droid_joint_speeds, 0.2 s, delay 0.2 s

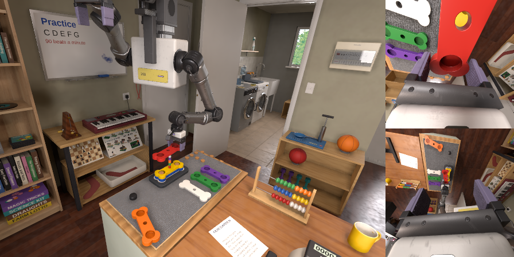R joints 124 -19 -108 21 -50 110 -138, 569 100 818, 0 0 -100, 0 -100 0, 94. L joints -29 19 -14 135 9 -102 13, 196 223 214, 1 0 -100, -18 -98 0, 75. Torso joints 719. Base. Camera 1116 670 763, -86 -33 -39, -38 92 6

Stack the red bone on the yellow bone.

[0.00, 0.00, 0.00, -0.01, 0.00, 0.00, 0.00, 0.00, -0.19, 0.04, -0.05, -0.08, -0.09, 0.26, -0.02, 0.32, 0.000, 0.000, 0.000, 0.00]
